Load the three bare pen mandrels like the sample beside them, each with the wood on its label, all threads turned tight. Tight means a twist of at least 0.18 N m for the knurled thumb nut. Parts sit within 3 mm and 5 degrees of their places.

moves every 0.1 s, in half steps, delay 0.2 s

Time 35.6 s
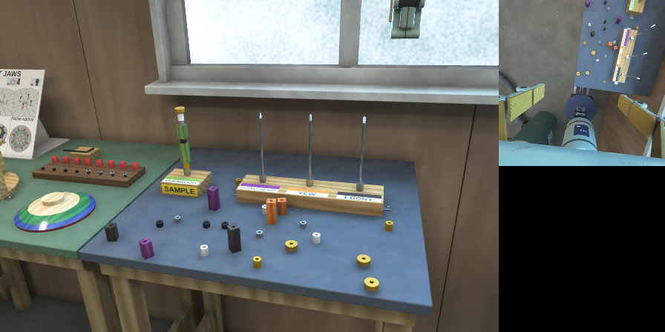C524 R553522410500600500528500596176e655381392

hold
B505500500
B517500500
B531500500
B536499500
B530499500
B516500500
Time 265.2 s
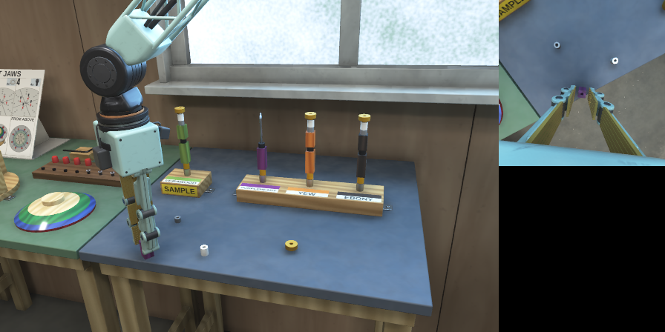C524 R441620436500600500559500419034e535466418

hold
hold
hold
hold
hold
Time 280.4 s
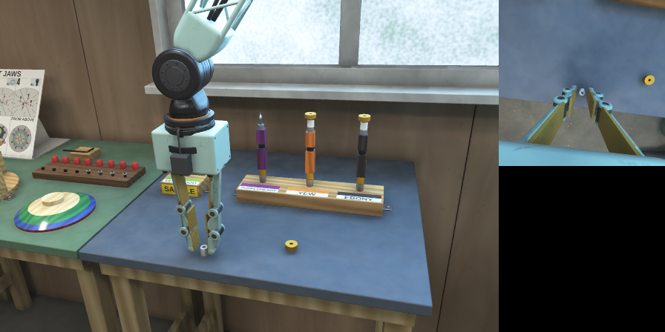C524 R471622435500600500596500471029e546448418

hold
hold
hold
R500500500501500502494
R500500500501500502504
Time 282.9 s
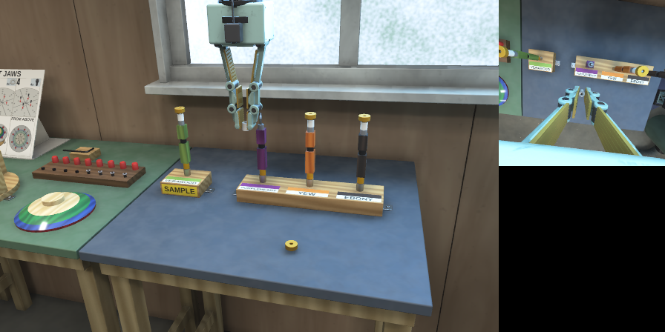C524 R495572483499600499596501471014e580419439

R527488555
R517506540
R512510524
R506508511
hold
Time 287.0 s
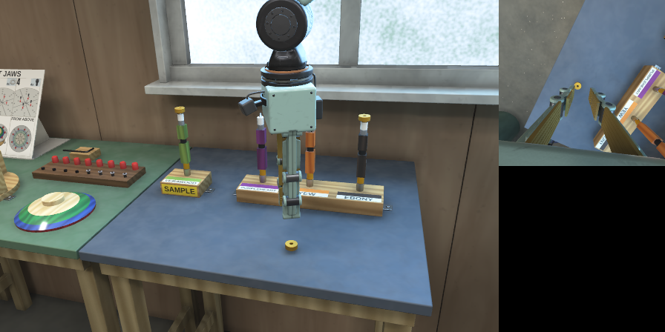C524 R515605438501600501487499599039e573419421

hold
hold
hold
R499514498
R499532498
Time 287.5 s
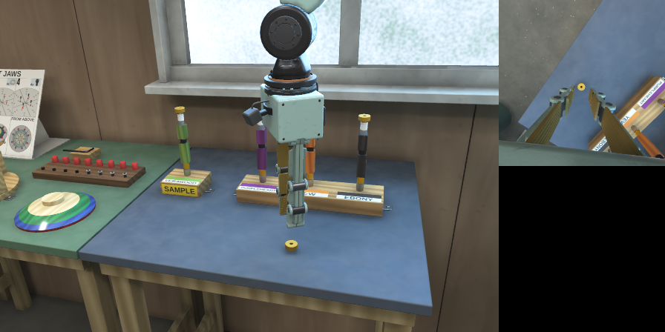C524 R515607436500600500478500598039e572420420

R500548500
R503554500
R500550500
R499540498
R500526500
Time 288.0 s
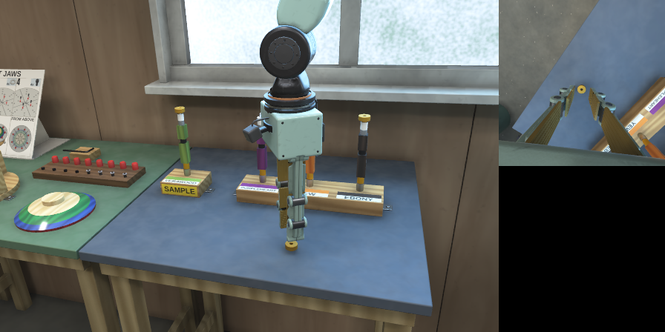C524 R516617436500600500478500598039e565426422

R500516500500500500480
R500508500
R500506500
hold
hold
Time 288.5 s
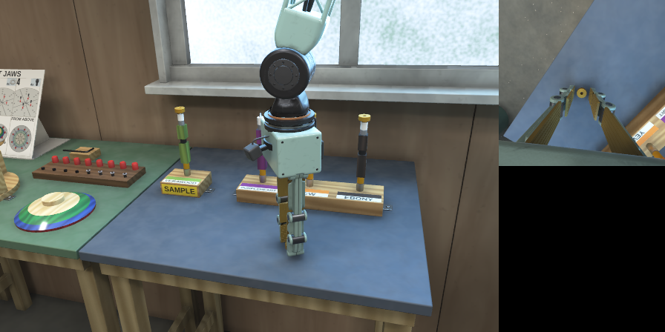C524 R515624436501600500478500598038e561431423

hold
hold
R500480503500500500493
R499460508500496500504
R496442524500486500500
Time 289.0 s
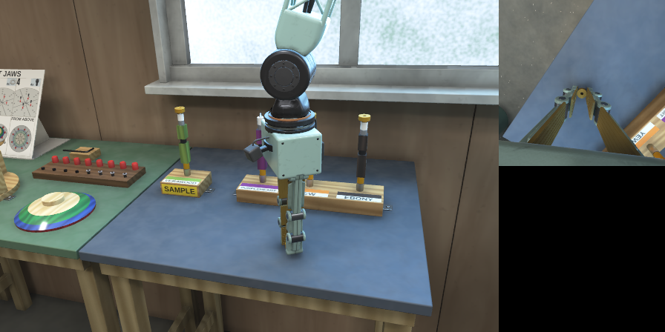C524 R515624436500600500478500598024e561431423

R490438542500474500500
R489436556499454498500
R485438564500436500500
R487440565502430499500
R488440564502430499500
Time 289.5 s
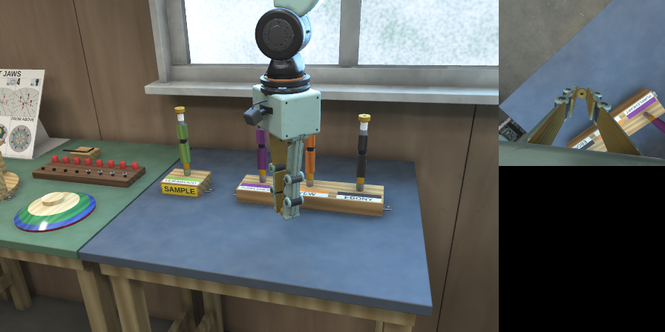C524 R513607446500600499452500588024e570423426

R487440563503430500500
R487440563503430500500
R487438563502430499500
R488440564502428499500
R488442564502428499500
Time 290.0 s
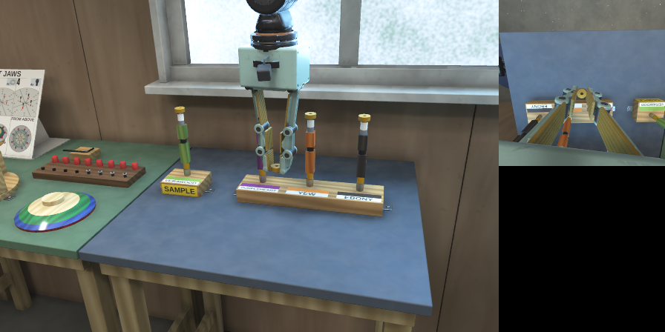C524 R510590464500600499407500537024e580417432

R487440563501430502500
R485440564501430502500
R487442563503430500500
R488448561503436500500
R489454559502444499500
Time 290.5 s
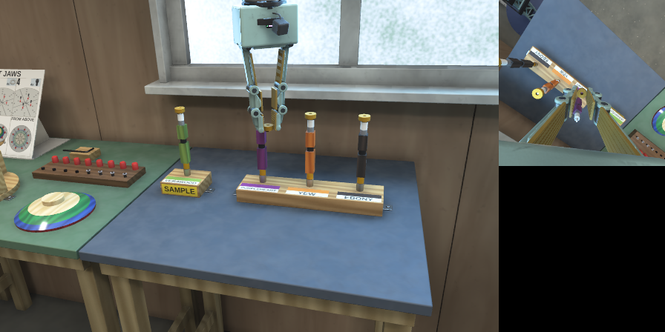C524 R506573481500600499405499469024e586414438

R488476554502458499500
R490500547503472500500
R492512535501486502500
R494508521501496502500
R498506510
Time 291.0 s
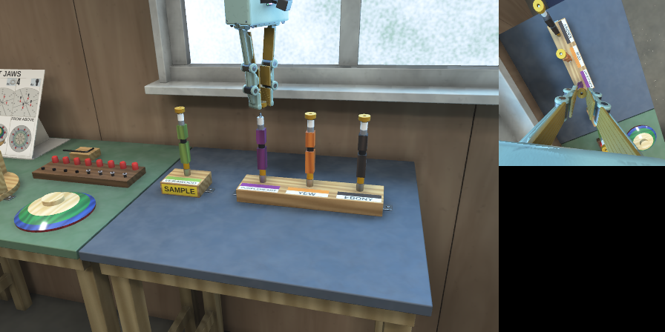C524 R504566496501600499426500433024e587416445

hold
hold
hold
hold
R500506500
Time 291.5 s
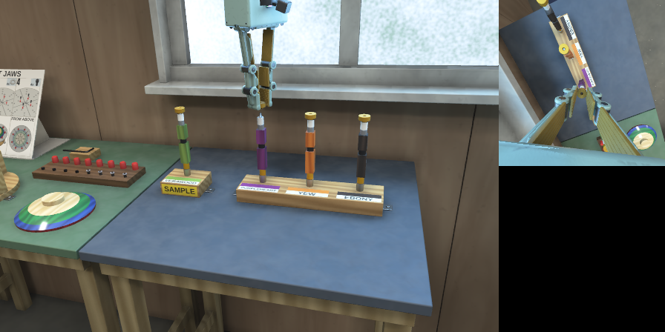C524 R503567498500600500426500433024e587417446

R500510500
R500512500
R502508499
R500508500
R500508500
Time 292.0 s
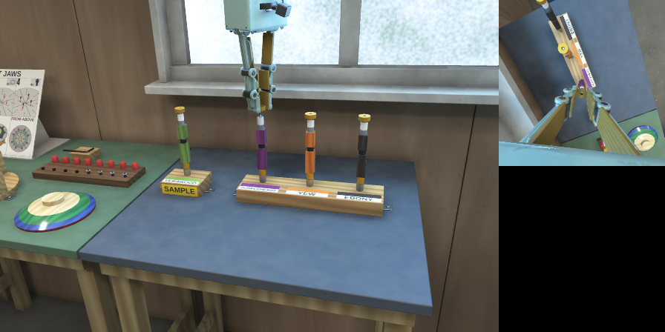C524 R503569498500600500426500433024e586418447

R500508500
R500508500
R500508500
R500508500
R500510500
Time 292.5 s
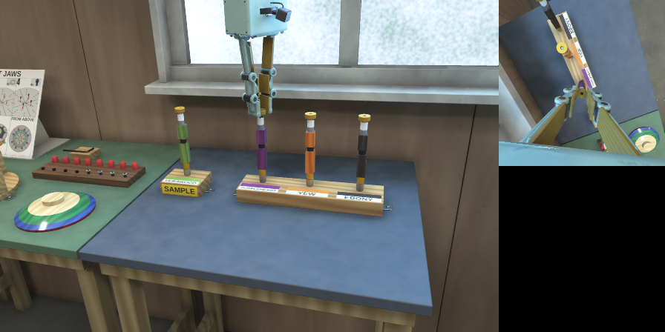C524 R503571498500600500426500433024e585419447

R500500500
hold
hold
hold
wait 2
R501500502500534500500
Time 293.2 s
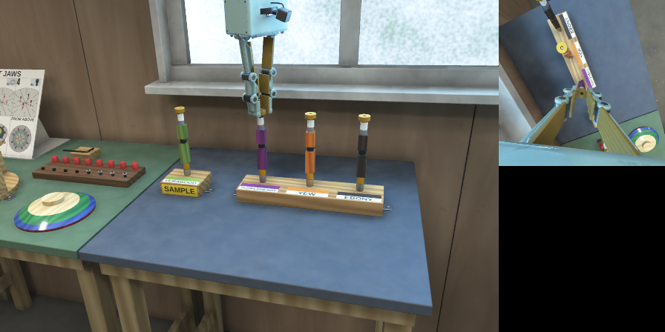C524 R503571498500600500426500433024e585419447

R501502502500568500500
R501502502500578500500
R500502500500578500500
R500502500500578500500
R501502502500578500500
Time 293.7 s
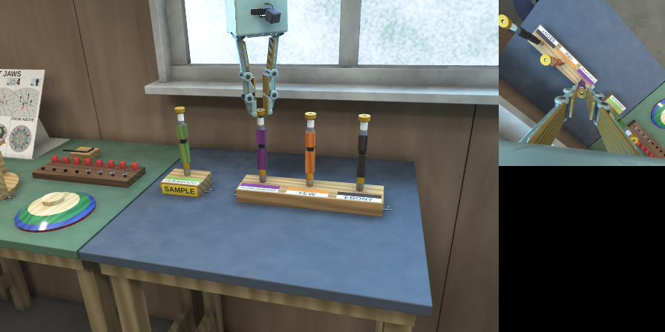C524 R503571498500600500403500475024e585418447

R501502502500578500500
R501502502500576500500
R501502502500578500500
R501502502500578500500
R501502502500578500500
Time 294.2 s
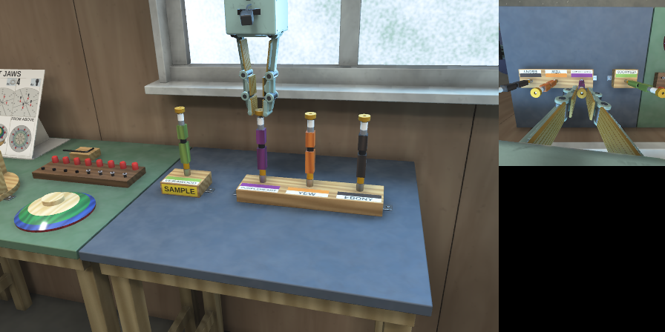C524 R503571498500600500412500548024e585418447

R501502502500578500500
R501502502500578500500
R501502502500578500500
R501502502500578500500
R501502502500578500500
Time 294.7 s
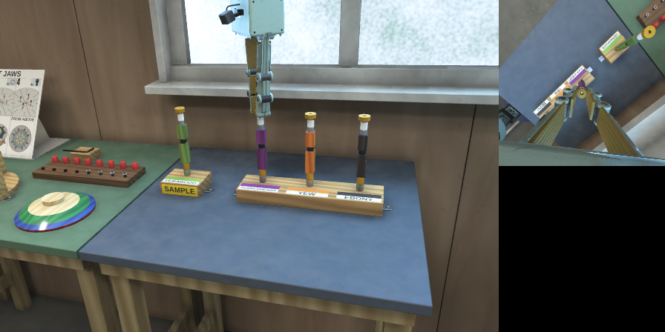C524 R503571498500600500470500595024e585418447

R501502502500578500500
R501502502500576500500
R501502502500578500500
R501502502500578500500
R501502502500578500500
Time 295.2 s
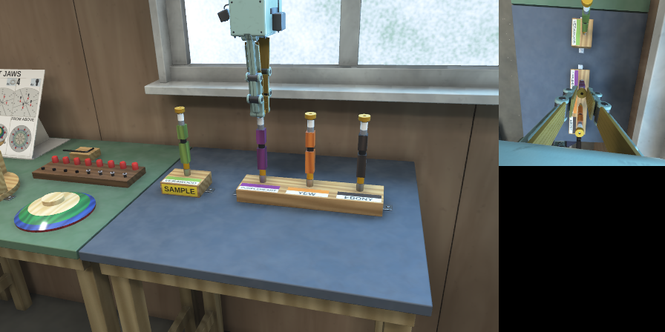C524 R503571498500600500544500590024e585418447

R501502502500578500500
R501502502500578500500
R501502502500578500500
R501502502500578500500
R501502502500578500500
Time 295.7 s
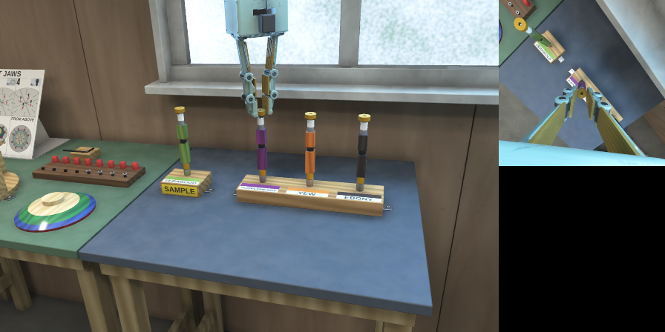C524 R503571498500600500594500535024e585418447

R501502502500576500500
R501502502498576501500
R501502502500578500500
R501502502500578500500
R501502502500578500500
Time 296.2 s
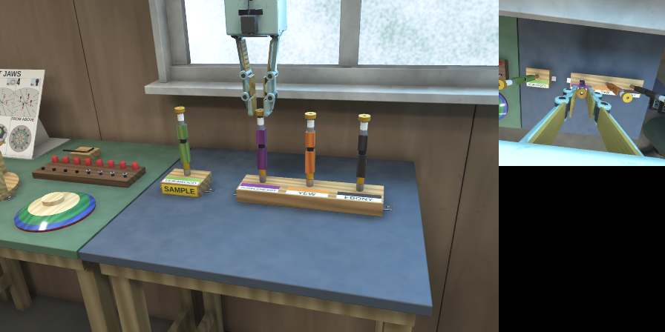C524 R503571498500600500592500461024e585419447

R501502502500578500500
R501502502500578500500
R501502502500578500500
R501502502500578500500
R501502502502576499500
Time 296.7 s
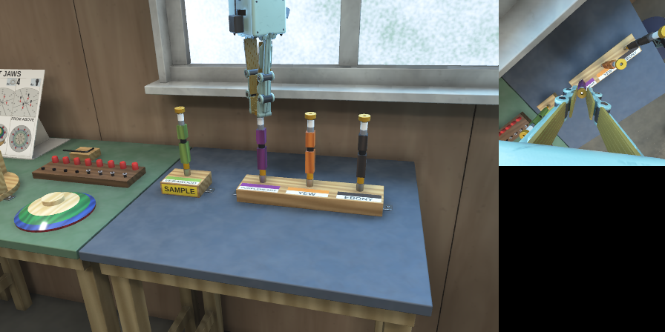C524 R503571498500600500540500408024e585419447

R501502502500576500500
R501504502500566500510
R501502502500534500509
hold
R501502502500500500500
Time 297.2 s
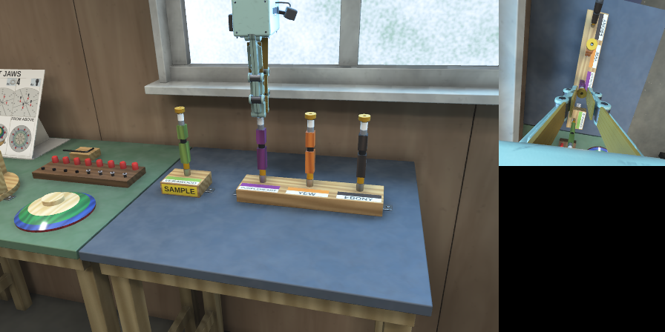C524 R503571498500600500474500403024e585418447

hold
hold
R500500500500486500500
R499500498500454500500
R500500500500430500500
R500500500500422500500
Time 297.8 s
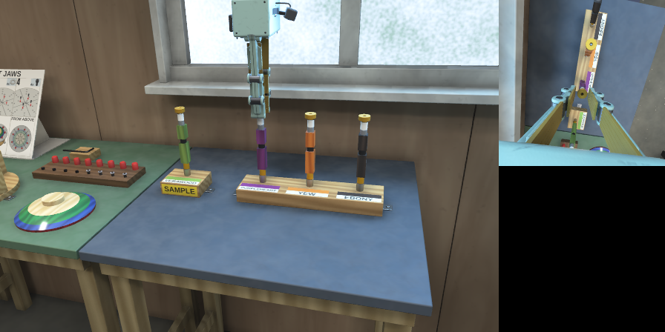C524 R503572498500600500477500403034e585419447

R500500500500420500500
R500500500500420500500
R500498500500420500500
R498498501500422500500
R498500501500422500500
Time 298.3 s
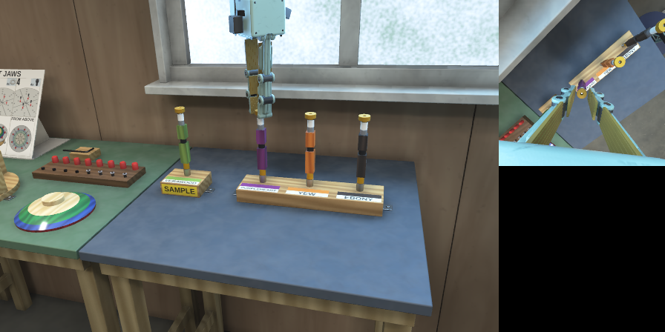C524 R503572498500600500548500412034e585419447

R500500500500420500500
R500500500500420500500
R500500500500422500500
R500500500500420500500
R500500500500420500500
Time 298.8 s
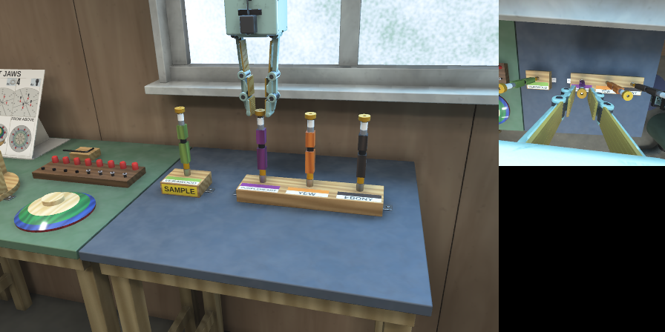C524 R503571498500600500596500471034e585419447

R500498500500420500500
R500500500500422500500
R500500500500422500500
R500500500500420500500
R500500500500422500500
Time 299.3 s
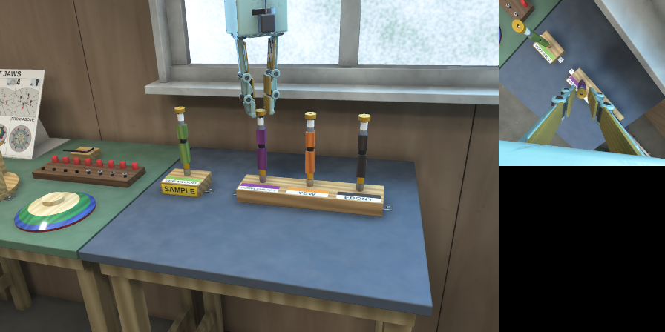C524 R503571498500600500589500546034e585419447

R500500500500422500500
R500500500500420500500
R500500500500420500500
R502500499500422500500
R500500500500422500500
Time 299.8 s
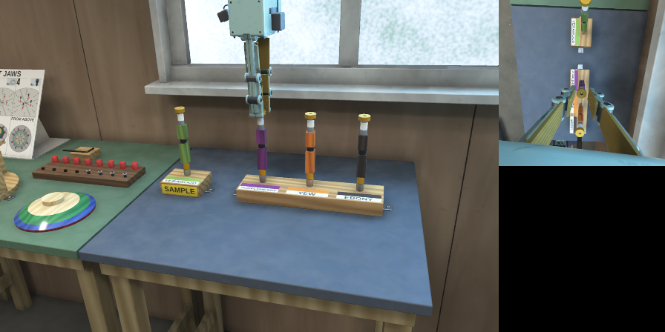C524 R503571498500600500531500595034e585419447

R500500500500422500500
R500500500500420500500
R500500500500420500500
R500500500500422500500
R500500500500422500500
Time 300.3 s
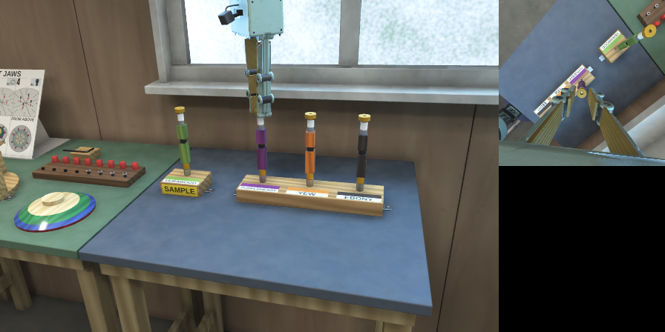C524 R503571498500600500456500590034e585419447

R500500500500422500500
R500500500500420500500
R500500500500420500500
R500500500500422500500
R500500500498422501500
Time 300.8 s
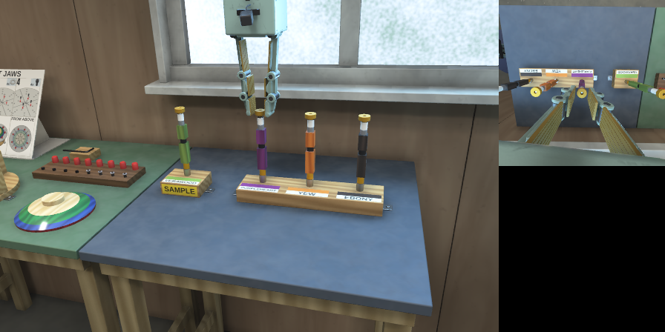C524 R503571498500600500406500533034e585419447

R500500500498422501500
R501500502500422500500
R500500500500424500500
R500500500500442500500
R500500500500466500486
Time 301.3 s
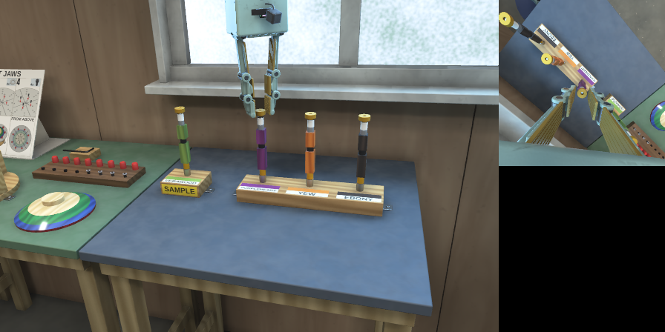C524 R503571498500600500409500458034e585419447

R500500500500486500500
hold
R500500500500500500500
hold
hold
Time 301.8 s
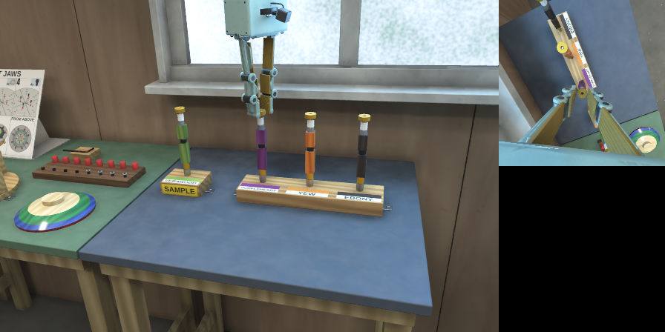C524 R503571498500600500426500433025e585419447

R501500502500500500493
R501500502500500500504
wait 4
R501500502500534500500
R501500502500568500500
R501500502500580500500
R501500502500580500500
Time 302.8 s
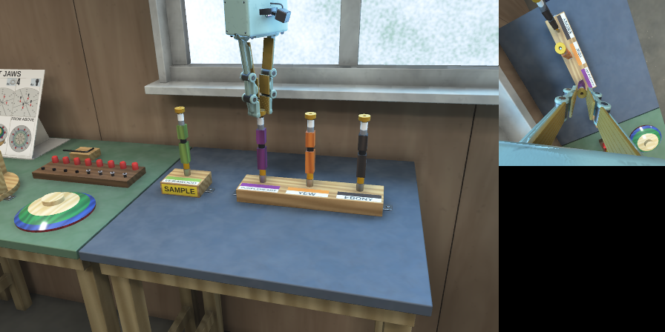C524 R503571498500600500420500440024e585419447

R501500502500578500500
R501500502500578500500
R501500502502580499500
R501500502502580499500
R501500502500578500500
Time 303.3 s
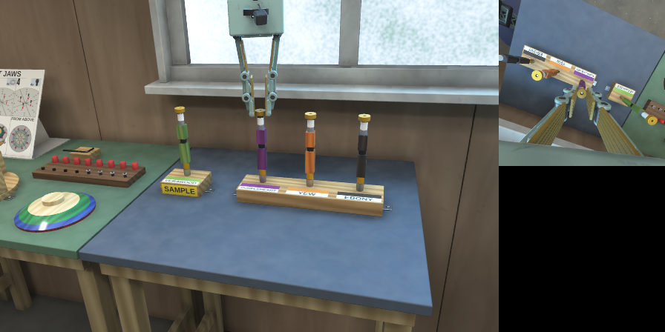C524 R503571498500600500401500512024e585419447

R501500502498578501500
R501500502500580500500
R501500502502580499500
R501500502502578499500
R501500502500578500500
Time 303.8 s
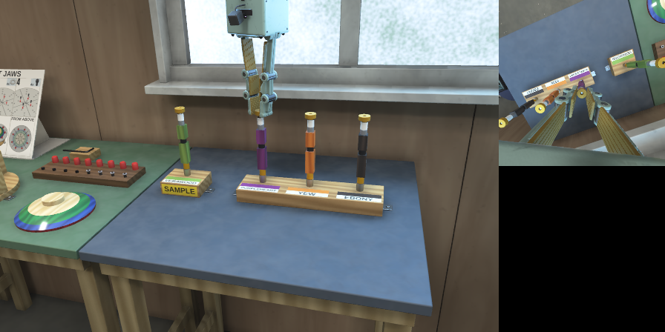C524 R503571498499600500437500577024e585419447

R501500502500578500500
R501500502500580500500
R501500502500580500500
R501500502500580500500
R501500502500578500500
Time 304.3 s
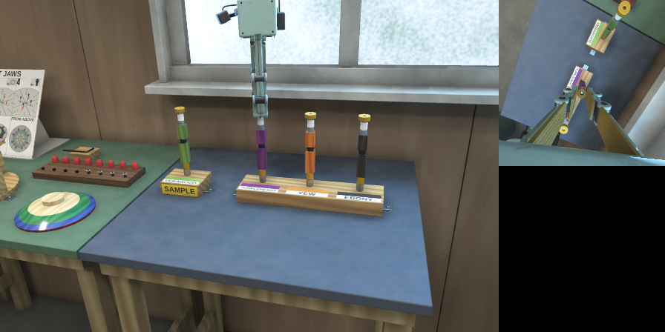C524 R503571498500600500507500600024e585419447

R501500502500578500500
R501500502500580500500
R501500502500580500500
R501500502500580500500
R501500502500578500500
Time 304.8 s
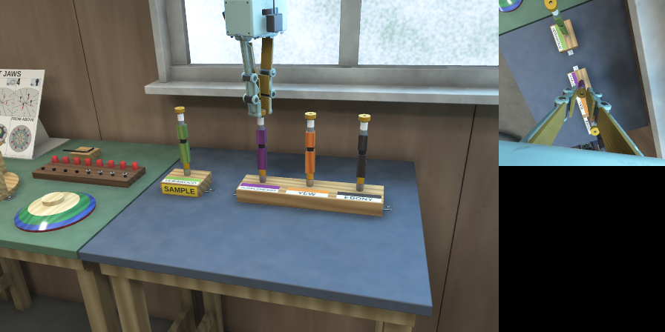C524 R503572498500600500574500568024e585419447

R501500502500578500500
R501500502500580500500
R501500502500580500500
R501500502500578500500
R501500502500578500500
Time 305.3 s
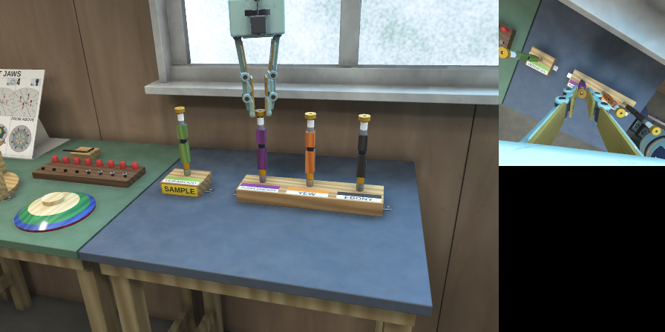C524 R503572498500600500600500498024e585419447

R501500502500580500500
R501500502500580500500
R501500502500580500500
R501500502500580500500
R501500502500578500500
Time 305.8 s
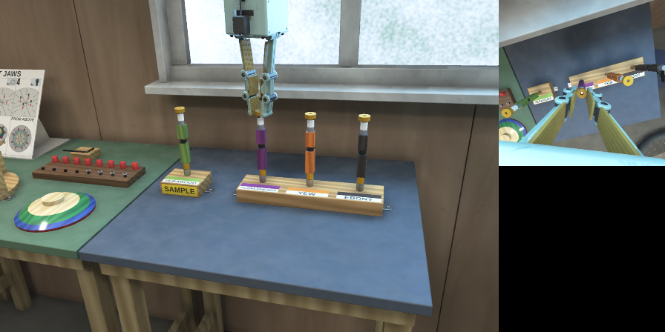C524 R503572498500600500571500430024e585419447

R501500502500578500500
R501500502500580500500
R501500502500580500500
R501500502500566500510
R501500502500536500509
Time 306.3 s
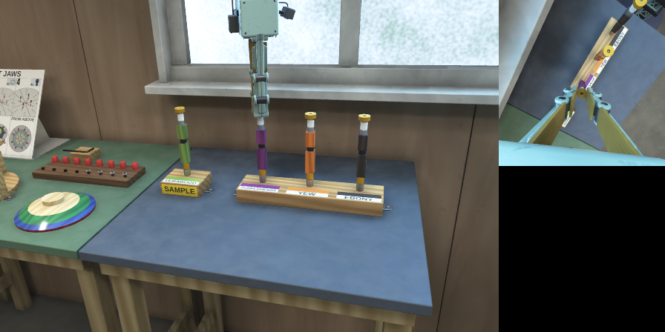C524 R503572498500600500503500400024e585419447

hold
hold
R499500498500486500500
R500500500500456500500
R500500500500430500500
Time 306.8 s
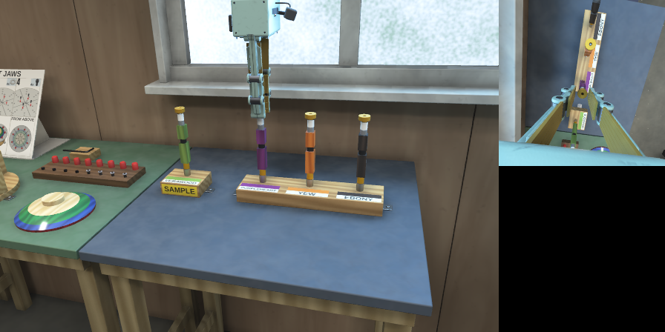C524 R503572498500600500473500404034e585419447

R500500500500420500500
R500500500500420500500
R500500500500422500500
R500500500500422500500
R500500500500420500500
